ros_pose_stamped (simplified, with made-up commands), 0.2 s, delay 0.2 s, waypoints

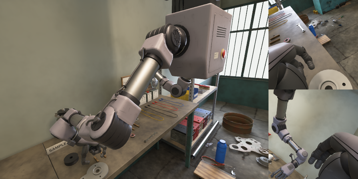R 417 22 312, -21 71 -68, -18 65 74, 36, tips 15 22 124, 23 73 126, 5 73 125, -11 40 66, -27 38 59. L 262 456 61, -25 5 -97, 4 100 4, 33, tips 16 -13 111, 24 -79 112, 5 -43 74, -11 -40 66, -27 -38 59. Base. Camera -252 645 556, 71 -65 -29, -69 -72 -6
right_pose: {position: {x: 0.4166, y: 0.0216, z: 0.3121}, orientation: {x: 0.127, y: -0.907, z: -0.398, w: 0.058}}
right_gripper: {position: 0.0361}
right_thumb: {thumb_x: 0.0147, thumb_y: 0.0215, thumb_z: 0.1243}
right_index: {index_x: 0.0228, index_y: 0.0727, index_z: 0.1257}
right_middle: {middle_x: 0.0050, middle_y: 0.0725, middle_z: 0.1252}
right_ring: {ring_x: -0.0113, ring_y: 0.0402, ring_z: 0.0661}
right_little: {little_x: -0.0270, little_y: 0.0376, little_z: 0.0593}
left_pose: {position: {x: 0.2624, y: 0.4557, z: 0.0610}, orientation: {x: -0.019, y: -0.992, z: -0.023, w: 0.125}}
left_gripper: {position: 0.0329}
left_thumb: {thumb_x: 0.0157, thumb_y: -0.0134, thumb_z: 0.1111}
left_index: {index_x: 0.0238, index_y: -0.0791, index_z: 0.1121}
left_middle: {middle_x: 0.0050, middle_y: -0.0435, middle_z: 0.0739}
left_ring: {ring_x: -0.0113, ring_y: -0.0402, ring_z: 0.0659}
left_little: {little_x: -0.0271, little_y: -0.0378, little_z: 0.0593}
base: {forward: 0.0000, left: 0.0000, turn_left: 0.000}

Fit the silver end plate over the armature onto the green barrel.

right_pose: {position: {x: 0.4167, y: 0.0215, z: 0.3158}, orientation: {x: 0.127, y: -0.907, z: -0.398, w: 0.058}}
right_gripper: {position: 0.0362}
right_thumb: {thumb_x: 0.0148, thumb_y: 0.0213, thumb_z: 0.1243}
right_index: {index_x: 0.0229, index_y: 0.0728, index_z: 0.1257}
right_ring: {ring_x: -0.0115, ring_y: 0.0402, ring_z: 0.0655}
right_little: {little_x: -0.0273, little_y: 0.0373, little_z: 0.0582}
left_pose: {position: {x: 0.2473, y: 0.4594, z: 0.0660}, orientation: {x: -0.008, y: -0.991, z: -0.021, w: 0.129}}
left_thumb: {thumb_x: 0.0157, thumb_y: -0.0136, thumb_z: 0.1104}
left_index: {index_x: 0.0244, index_y: -0.0792, index_z: 0.1122}
left_middle: {middle_x: 0.0050, middle_y: -0.0437, middle_z: 0.0736}
left_ring: {ring_x: -0.0116, ring_y: -0.0396, ring_z: 0.0649}
left_little: {little_x: -0.0275, little_y: -0.0382, little_z: 0.0586}
base: {forward: -0.0001, left: 0.0002, turn_left: -0.001}
